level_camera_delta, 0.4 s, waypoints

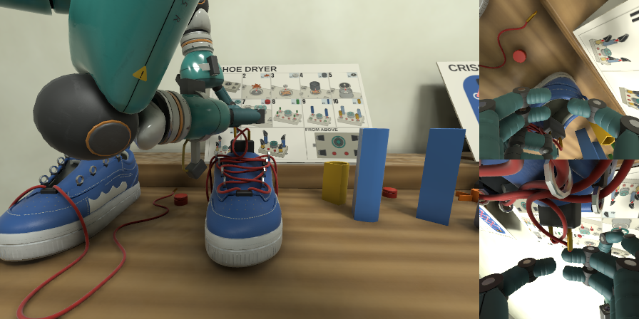R 8 -11 374, 58 -3 81, -82 -1 58, 6, tips 0 -12 129, 12 11 131, -12 11 130. L -52 17 429, 17 98 3, 69 -14 71, 17, tips 0 18 130, 12 -17 131, -12 -17 131. Base. Head 0 10. Camera 159, 0 17 98, 100 0 0

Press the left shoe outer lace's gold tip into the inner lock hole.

R500512499499500499500t500500500i500500500m500500500 L500500501500500500501t500500500i500500500m500500500 B500500500 E501500
